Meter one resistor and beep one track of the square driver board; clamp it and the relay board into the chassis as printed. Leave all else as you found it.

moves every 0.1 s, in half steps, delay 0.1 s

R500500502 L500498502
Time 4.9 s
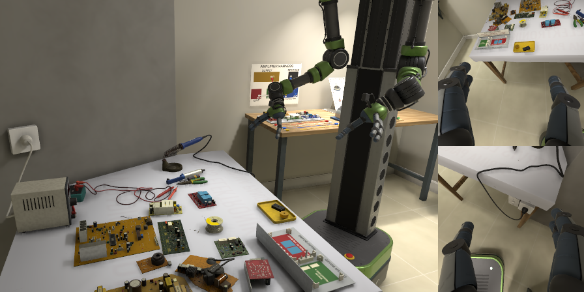C519 R557612634448571452425489565126t500425646i512574647m488574647e648529685 L618582519436558450458528586126t500575645i512426647m488426647e701532608

B503499498
B509497491
R500500500 L500500500 B519495482
B529492473
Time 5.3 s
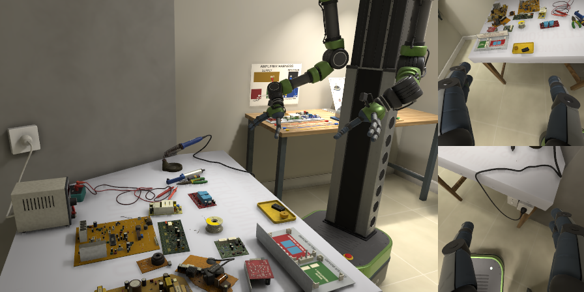C519 R556612636447570453426488566126t500425646i512574647m488574647e647529684 L615582520435558451459528587126t500575645i512426647m488426647e699532607

B539489465
B547485457
B553483451
B558481447
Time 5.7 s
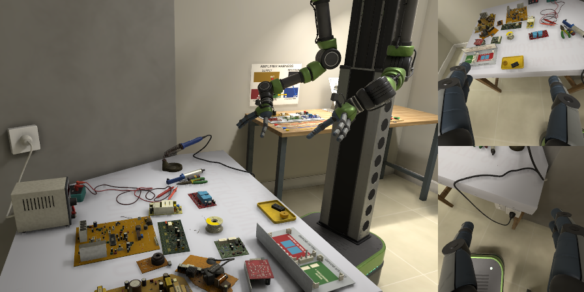C519 R538612640442571459433488574126t500425646i512574647m488574647e636529680 L585582518430558458468528591126t500575645i512426647m488426647e681532598

B561481443
B562480441
B562479440
B562479442
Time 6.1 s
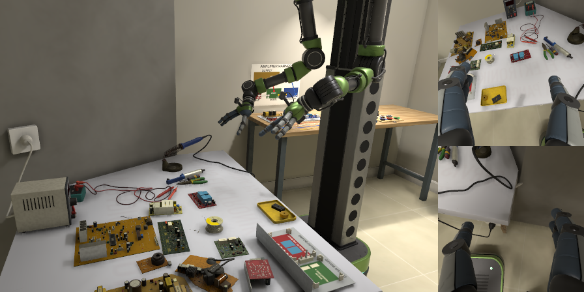C519 R514612652437571469446489583126t500425646i512574647m488574647e617529675 L540582524424558470484528595126t500575645i512426647m488426647e649532587

B559481445
B555483449
B549485455
L507496502 B542487461
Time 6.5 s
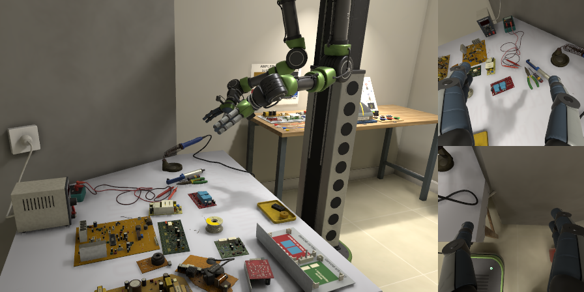C519 R492612666433571479459489591126t500425646i512574647m488574647e598529674 L498582536421558482498528596126t500575645i512426647m488426647e615532582

B533490469
B523493477
B514496487
hold
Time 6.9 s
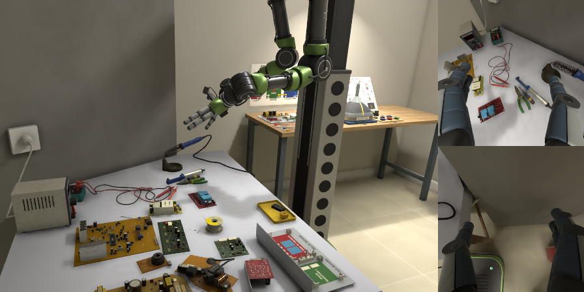C519 R482612676431571484467489594126t500425646i512574647m488574647e586529674 L477582546419558488506528596126t500575645i512426647m488426647e595532581

hold
hold
hold
R498500500
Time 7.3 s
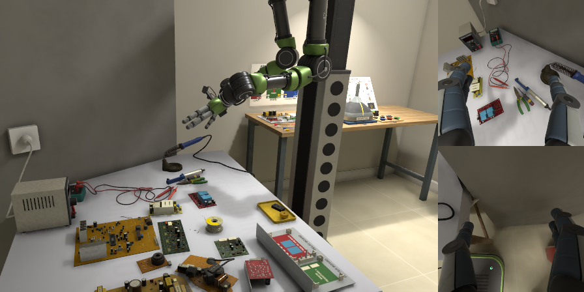C519 R482612676431571485467489594126t500425646i512574647m488574647e585529674 L477582546419558489506528596126t500575645i512426647m488426647e593532581

hold
hold
hold
hold
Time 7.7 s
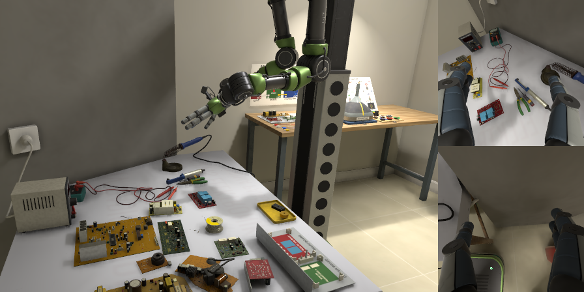C519 R482612676431571485467489594126t500425646i512574647m488574647e585529674 L476582546419558489507528596126t500575645i512426647m488426647e593532581

R500492500t500502500i500498500m500498500 L505502497504494499500t500497500i500503500m500503500
R494486500500500498500t500511500i500489500m500489500 L506508490508484498500t500489500i500511500m500511500
R481472497497500497500t500512500i500488500m500488500 L510518483516472496500t500488500i500512500m500512500
R470458495497500495500t500511499i500489499m500489499 L513526476523460492500t500489500i500511500m500511500
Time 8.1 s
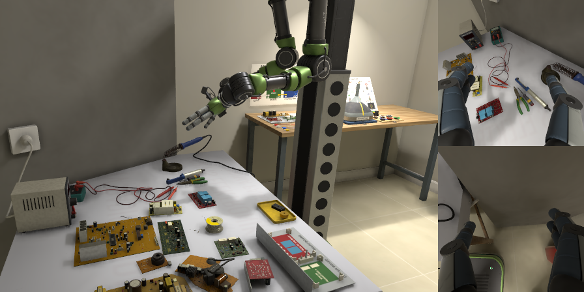C519 R481611676431571485467489594118t500432646i512567647m488567647e585529674 L477583545420559487503526597118t500568646i512433647m488433647e593532581

R461444491494500493500t500510499i500490499m500490499 L515532471527452491500t500489500i500511500m500511500
R458432490494500493500t500511500i500489500m500489500 L516534467529446491500t500489500i500511500m500511500
R457424486494500491500t500512500i500488500m500488500 L516534467529444491500t500489500i500511500m500511500
R457420484496498491500t500513500i500487500m500487500 L518536465531444490500t500489500i500511500m500511500
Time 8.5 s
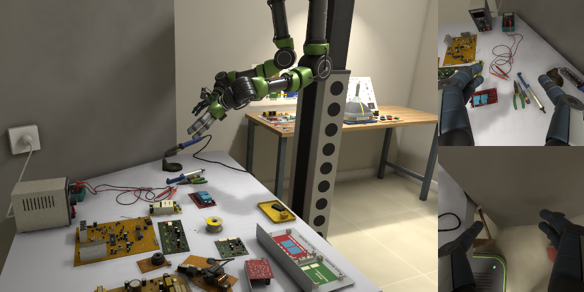C519 R475603675434573483467493594091t500445645i512553647m488553647e583530676 L479588540428565476479513597091t500555646i512447647m488447647e594532582

R460418481496498491500t500512500i500488500m500488500 L518536466531446490500t500489500i500511500m500511500
R464418480497498488500t500512500i500488500m500488500 L518536465533446492500t500489500i500511500m500511500
R467416477497500488500t500507500i500494500m500494500 L516534465533448494500t500489500i500512500m500512500
R471414476498500486500t500511498i500492499m500492499 L517536463536448497500t500489500i500512500m500512500
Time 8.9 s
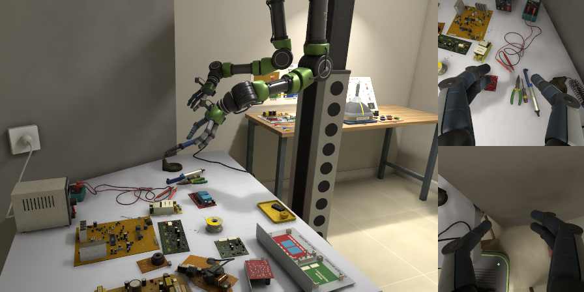C519 R469590672438576481466496594063t500460646i512539647m488539647e580530679 L482594534440573468452499588065t500542646i512459647m488459647e595532582

R477414473500500485500t500503500i500497500m500497500 L517536463536448497500t500499500i500501500m500501500
R481412472502500483500t500509499i500492499m500492499 L517536463539448498500t500488497i500509498m500509498
R486412470504500483500t500523494i500481496m500481496 L517536461537450499500t500496500i500504500m500504500
R491412471506502482500t500506500i500495500m500495500 L517536461539450498500t500489498i500509499m500509499
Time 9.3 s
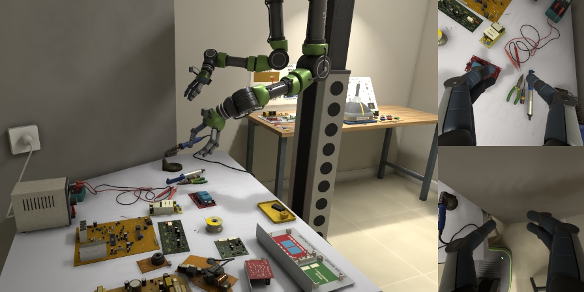C519 R465577667445581481466499594047t500468645i512532646m488532646e576531681 L485600529450581468430484569047t500532645i512468646m488468646e593532581

R495412472506504482500t500494501i500504501m500504501 L519538460537450499500t500476492i500520495m500520495
R499412473506506482500t500486503 L517536463539450498500t500494499i500505499m500505499
R505410472506506484500i500506501m500506501 L519536462536448497500t500507502i500496501m500496501
R510410473507506486500 L517536463536448495500
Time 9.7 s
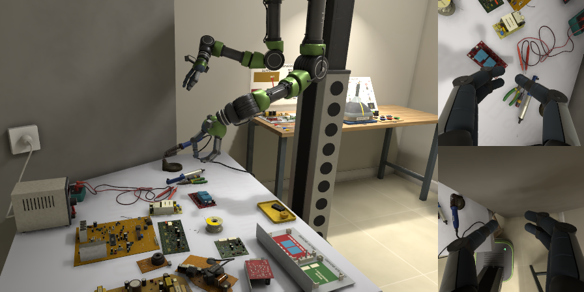C519 R464564663453587485468499595047t500468645i512532646m488532646e570532683 L487606523459587474414472543020t500517642i512481644m488481644e590533580

R516412473505506488500 L517534463532448490500
R518412475501506489500 L515534463530448486500
R523414476498506492500 L514532466528448481500
R527414477497506495500 L512532466528448479500
